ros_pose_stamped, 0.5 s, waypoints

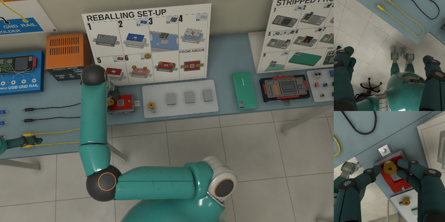R 535 -104 52, 1 1 -100, 58 -82 0, 29, tips 0 -24 145, 12 23 146, -12 22 146. L 468 194 274, 0 0 -100, 0 -100 0, 126, tips 0 75 145, 12 -74 147, -12 -74 147. Base. Camera 162 -96 987, 23 -16 -96, -58 -81 0
right_pose: {position: {x: 0.5349, y: -0.1045, z: 0.0522}, orientation: {x: -0.953, y: -0.302, z: -0.004, w: 0.003}}
right_gripper: {position: 0.0291}
right_thumb: {thumb_x: 0.0000, thumb_y: -0.0236, thumb_z: 0.1454}
right_index: {index_x: 0.0115, index_y: 0.0229, index_z: 0.1462}
right_middle: {middle_x: -0.0115, middle_y: 0.0221, middle_z: 0.1464}
left_pose: {position: {x: 0.4685, y: 0.1939, z: 0.2739}, orientation: {x: 1.000, y: 0.000, z: 0.000, w: 0.000}}
left_gripper: {position: 0.1261}
left_thumb: {thumb_x: 0.0000, thumb_y: 0.0751, thumb_z: 0.1454}
left_index: {index_x: 0.0115, index_y: -0.0741, index_z: 0.1465}
left_middle: {middle_x: -0.0115, middle_y: -0.0741, middle_z: 0.1465}
base: {forward: 0.0000, left: 0.0000, turn_left: 0.000}

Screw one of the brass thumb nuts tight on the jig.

right_pose: {position: {x: 0.5355, y: -0.1036, z: 0.0522}, orientation: {x: -0.982, y: -0.191, z: -0.005, w: 0.002}}
right_gripper: {position: 0.0149}
right_thumb: {thumb_x: 0.0000, thumb_y: -0.0182, thumb_z: 0.1454}
right_index: {index_x: 0.0115, index_y: 0.0154, index_z: 0.1462}
right_middle: {middle_x: -0.0115, middle_y: 0.0129, middle_z: 0.1464}
